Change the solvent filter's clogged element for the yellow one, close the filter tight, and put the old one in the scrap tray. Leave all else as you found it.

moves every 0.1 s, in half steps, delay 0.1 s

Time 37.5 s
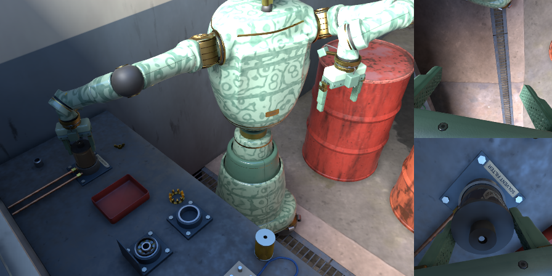C541 R372715484500600500598500519072e437631459 L589661463500600500593500536110e647609505

R503398497
R511402497
R538426497
R571450498501498499500
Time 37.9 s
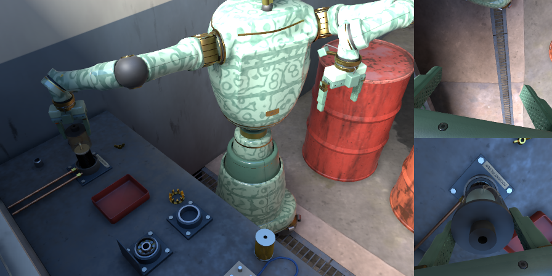C541 R373695484499600500598501519072e442623457 L589661464499600500593500536110e647608505

R596476499
R606492501501500499500
R608500502
R605508502
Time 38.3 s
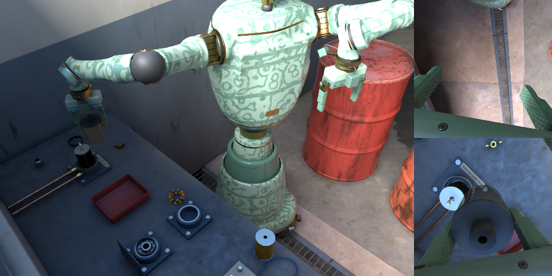C541 R392688485499600500598501520072e457616450 L589661463499600500593500536110e647608505

R592534501e536494490
R572562499e515508492
R548586498e490528493
R531600499e469546495
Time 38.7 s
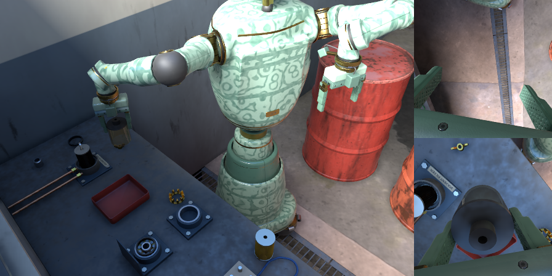C541 R411695486499600500598501520072e470617445 L589661463499600500593501536110e647609504

R517602499e456550500 Le506494508
R508594497e451546506
R503572497
R501544499
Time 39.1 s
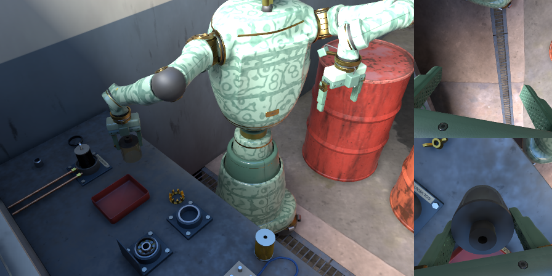C541 R416717486500600500598500520072e467628443 L589661463499600500593501535110e647609505

R500520497
hold
hold
hold
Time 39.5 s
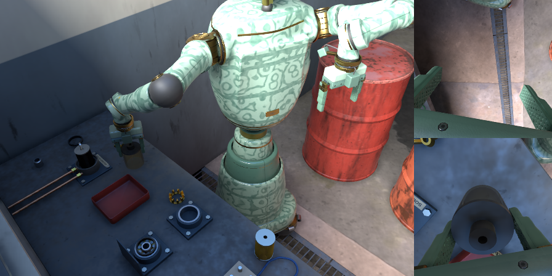C541 R416723486500600500598500520072e466631443 L589661463499600500593501536110e647609505

hold
R498506496
R498512496
R498516496
R500516497501500499523
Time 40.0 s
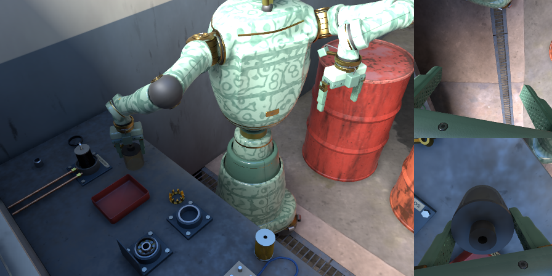C541 R416725486500600500598500520072e465632443 L589661463499600500593501535110e647609505

hold
R498502496
hold
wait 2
R498482496
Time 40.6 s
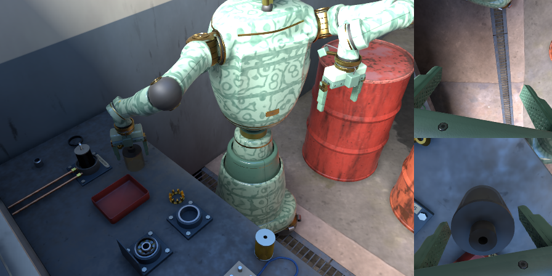C541 R416727486500600501598499520095e465634443 L589661463499600500593501536110e647609505

R498462496
R496434496
R490412496500500500483
R473404494500498500500
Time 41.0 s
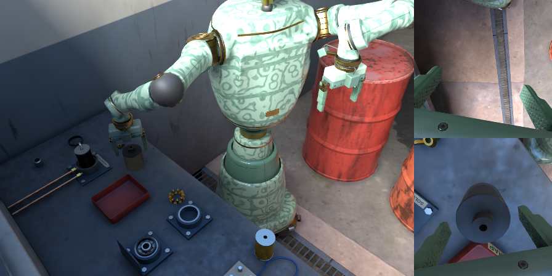C541 R416719486500600500598500520095e467629443 L589661463499600500593500536110e647609504

R453410495500496500500
R425438493500494500500
R401468492500492500500
R387488493500490500500e398500545
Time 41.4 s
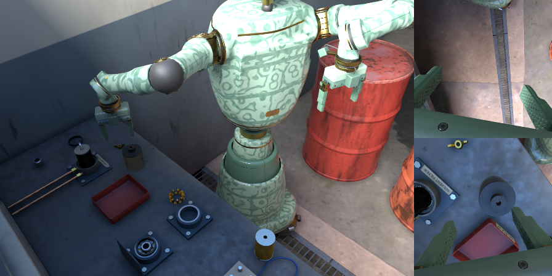C541 R407701485500600500597500522078e465621445 L589661463499600500593501536110e647609504

R387498493500490500500
R389510493500490500500
R396522494499490501500
R421548494500488503500
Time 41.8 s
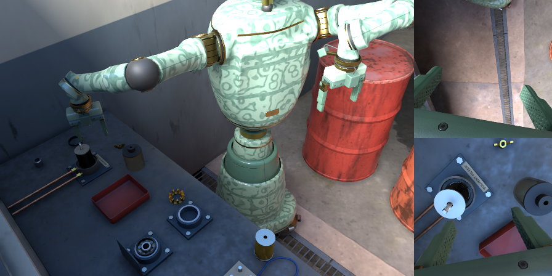C541 R384701484501600501596499530078e448624453 L589661463499600500593501536110e647609505

R450568495500490503500
R476568494499494501500
R491558495499496501500
R497548497
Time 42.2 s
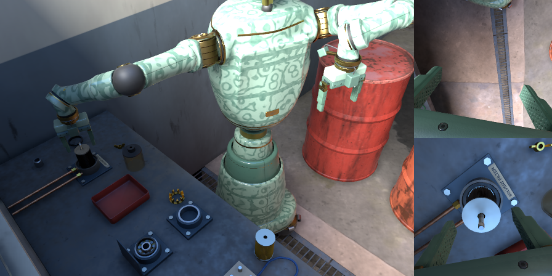C541 R372713484501600501593499536078e437631459 L589661463499600500593501535110e647609505

R500538497
R498522496
R498508496
hold
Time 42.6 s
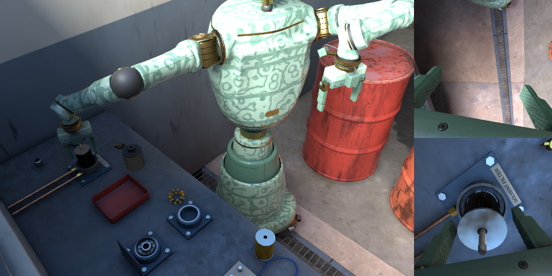C541 R372721484500600500593500537078e435634461 L589661463499600500593501536110e647609505

R500500497500500500460
R500498497500500500460
R498498496500500500460
R500498497500500500490
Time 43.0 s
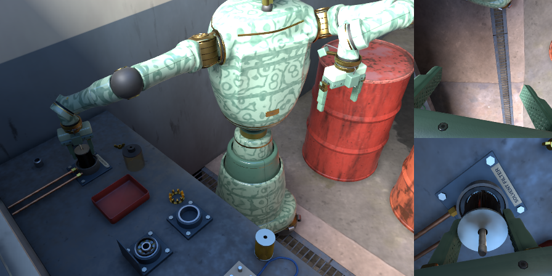C541 R372721484500600500593500537055e435634461 L589661463499600500593501536110e647609505

R500498497500500500490
R500498497500500500490
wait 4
R498484496
R498464496
R500438497
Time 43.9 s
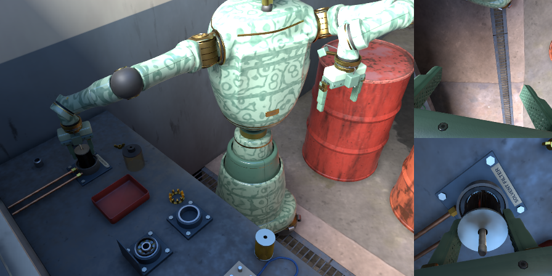C541 R372721484500600500593500537055e435634460 L588661463500600500593500536110e647609505

R500418497
R500410497
R498396496
R498396496
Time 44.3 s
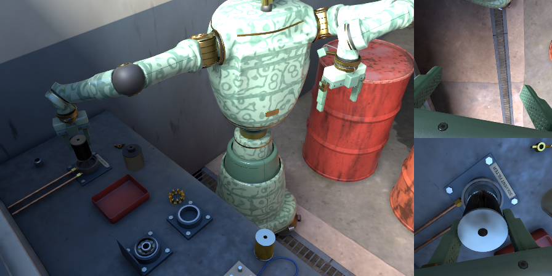C541 R372707484500600500593500537055e439629458 L588661463500600500593500536110e647609505

R501406496
R509422487
R522438474
R544466450e531476485
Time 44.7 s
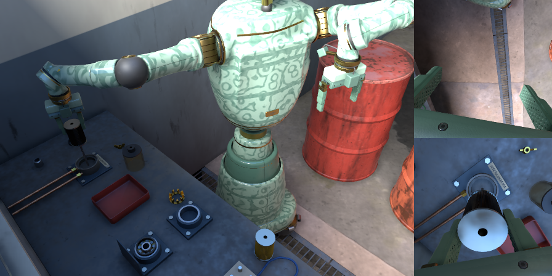C541 R373689483500600500593500537055e442623457 L588661463500600500593500535110e647608505

R561502429501500499500e550482473
R571510418e560490468
R575504417
R575498417
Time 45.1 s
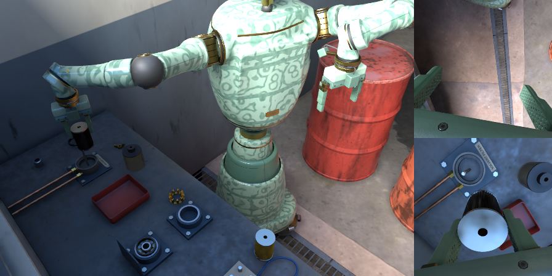C541 R385686470500600501593500537055e456620449 L589661463500600500593500536110e647609504

R575502417
R572516420
R565534424
R552560439
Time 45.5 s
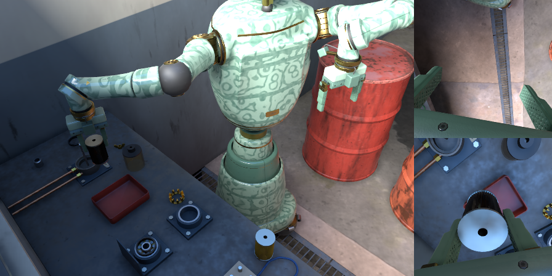C541 R401687453499600501593500537055e474623442 L589661463500600500593500536110e647609504

R538584456
R522598474
R509594484e491548497
R503572491e486532500
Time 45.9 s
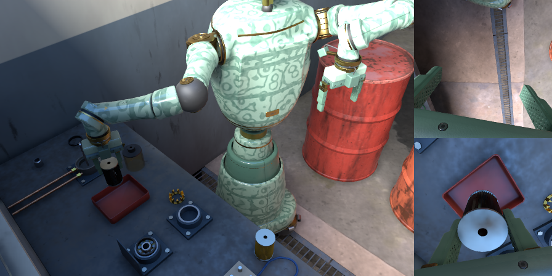C541 R410704443500600501593500537055e482635439 L589661463499600500593501535110e647609504

R500546494
R498520496
hold
hold
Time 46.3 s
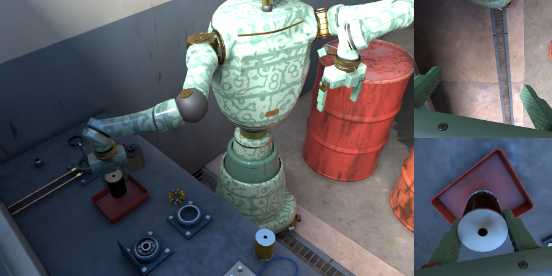C541 R411715442500600500593500537055e482642439 L589661463499600500593501535110e647609505

R499498499
hold
R498506496
R498518496
R497530497
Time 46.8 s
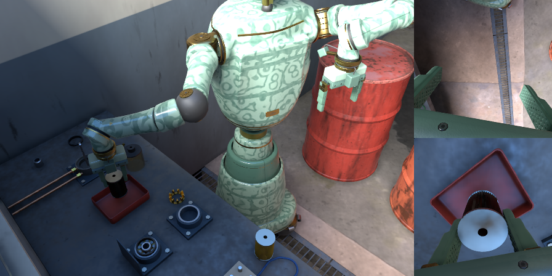C541 R411716443500600500593500537055e482642439 L589661463499600500593501536110e647609504

R497540497
R498540496
R497528497
R497516497500500500523
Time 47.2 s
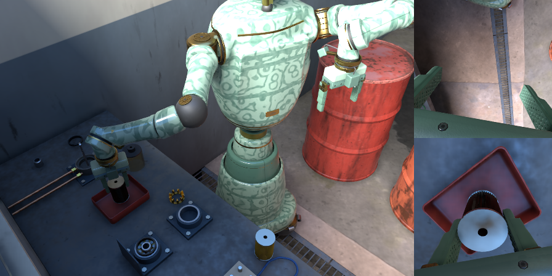C541 R411723443500600500593500537055e481648439 L589661463499600500593501535110e647609504

hold
R498504496
hold
hold
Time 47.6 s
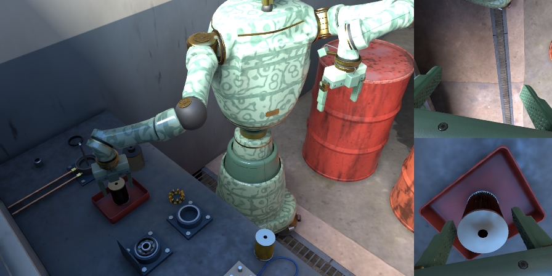C541 R411726443500600500593500537078e481649440 L589661463499600500593501536110e647609505

hold
R498484496
R500466494
R505440494
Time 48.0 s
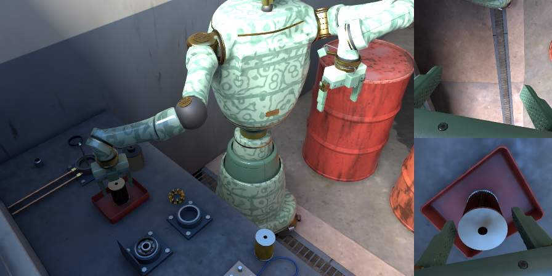C541 R411723442500600500593500537078e481649439 L589661463499600500593501536110e647609505

R515424490
R540430477
R568452465
R586476457e577470503
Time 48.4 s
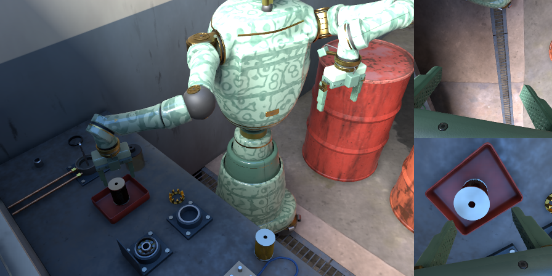C541 R417709440500600500593500537078e487640439 L589661464500600500593500536110e647609504

R595492454e582480508
R597498451
R596500453
R596502453501500499500
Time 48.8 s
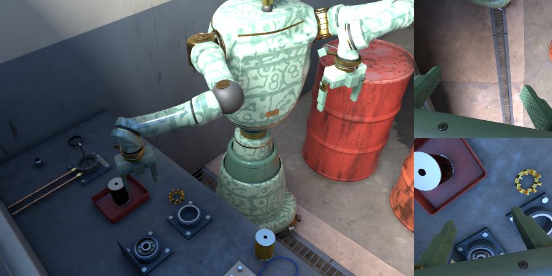C541 R438707431500600500593500537078e506637440 L589661463500600500593500536110e647609504

R596500453
R597500451
R597500451
R596500450e559492533
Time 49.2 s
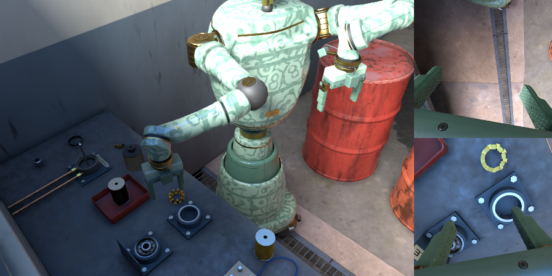C541 R460707421500600500593500537078e523640446 L589661463499600500593500536110e647609504

R595500451
R597502451
R596502453501500499500e545488534
R596502453e531442526
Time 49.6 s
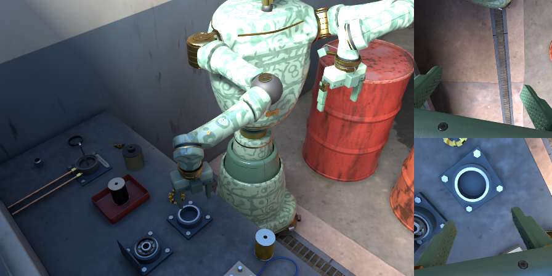C541 R481707412500600501593500537078e535641453 L589661463500600500593500536110e647609504

R597500451e516414518
R599498450e511422518
R600498448e508446515
R600498448e510468515
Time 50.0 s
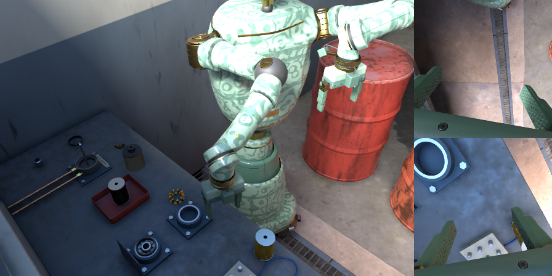C541 R502707402500600501593500537078e538630456 L589661463499600500593501535110e647609504

R597502451e512484514
R593508450e513502512
R585518453e510516507
R560528465
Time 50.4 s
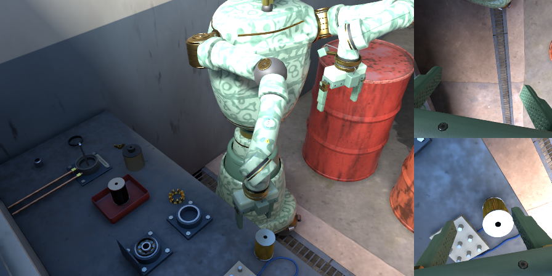C541 R523708393499600501593500537078e538630456 L589661464499600500593501536110e647609504

R530528479
R509518487
hold
hold
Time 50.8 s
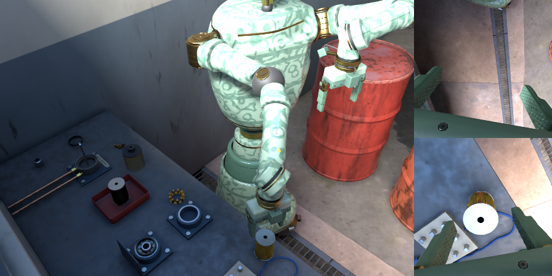C541 R529713390500600500593500537078e536637454 L589661463499600500593501535110e647609504

hold
R501510484
R499524477
R498544476
R499556480499500499500
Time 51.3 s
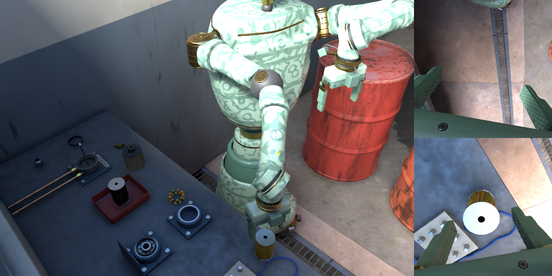C541 R529715389500600500593500537078e534639453 L589661464499600500593501536110e647608504

R501550484
R501534487
R502518489
hold
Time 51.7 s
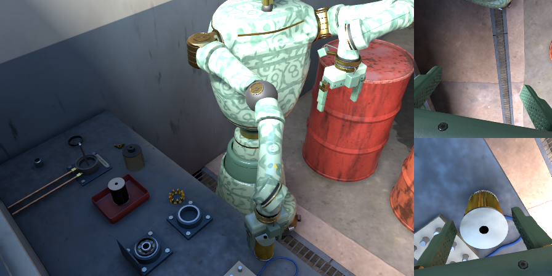C541 R528725387500600500593500537078e531646451 L589661463499600500593501536110e647608504

hold
R503500491500500500460
R503502491500500500460
R501502490501500499460
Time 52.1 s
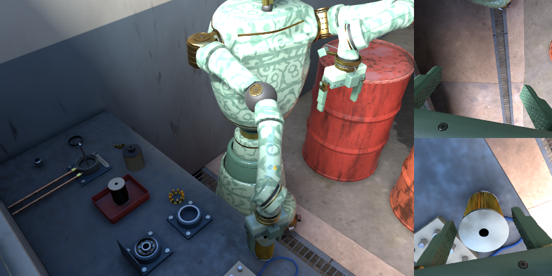C541 R528726387500600500593500537078e531647451 L589661463499600500593501536110e647608505

hold
hold
R503500491500500500500
R503500491500500500460
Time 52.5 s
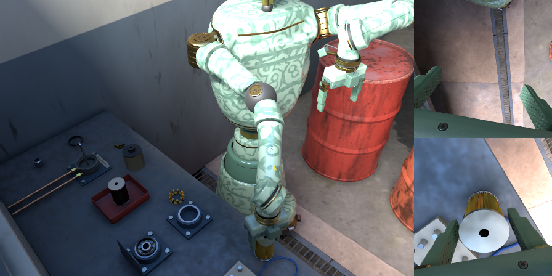C541 R528726387501600500593499537054e531647451 L589661463499600500593501536110e647608504

R502500489500500500490
R502500489500500500490
R501500490500500500490
hold
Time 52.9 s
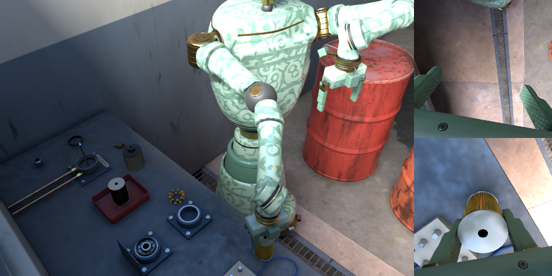C541 R528726387500600500593500537054e531647451 L589661463499600500593501536110e647608504

hold
hold
hold
R503486491
R503466491
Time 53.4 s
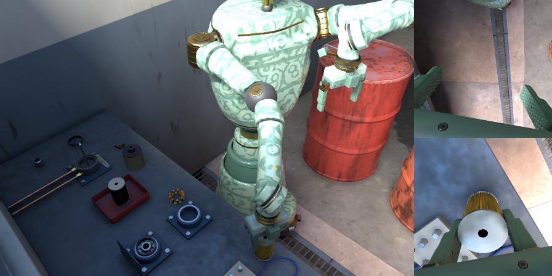C541 R528726387500600500593500537054e531647451 L589661463499600500593501536110e647608504

R500436494e533432517
R496414496e532416522
R490398499
R485394505
